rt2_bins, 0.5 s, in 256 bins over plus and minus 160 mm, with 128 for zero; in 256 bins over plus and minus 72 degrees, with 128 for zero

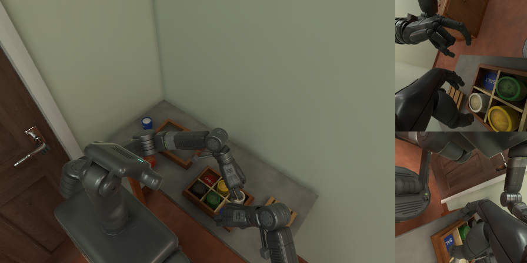R 314 -164 136, 24 18 -95, -58 81 0, 61, tips 15 8 124, 24 84 125, 6 85 126, -10 40 66, -22 39 60. L 435 -87 128, 27 -16 -95, 53 85 0, 61, tips 15 -8 124, 24 -84 126, 6 -85 126, -10 -41 62, -22 -40 55. Camera -45 -315 1072, 49 42 -76, 66 -75 1

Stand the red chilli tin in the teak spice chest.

0 128 128 128 128 128 128 91 128 128 128 128 128 128 128 128 128 128 128 128 128 128 128 77 185 172 128 128 128 91 128 128 128 128 128 128 128 128 128 128 128 130 128 128 130
